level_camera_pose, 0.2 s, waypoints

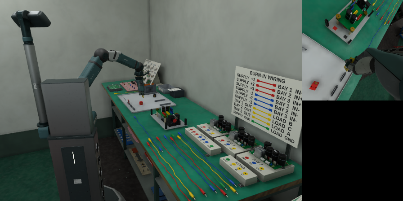R -107 566 1796, -18 81 56, 19 58 -79, 0, tips 41 59 112, 21 44 119, 6 35 74. Base. Camera 1527, -1 33 94, 100 3 0
R473642699482581556519558421000t500500500i500500500m500500500 B500500500

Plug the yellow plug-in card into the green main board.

R483642688482581556517558421000t490501502i500499500
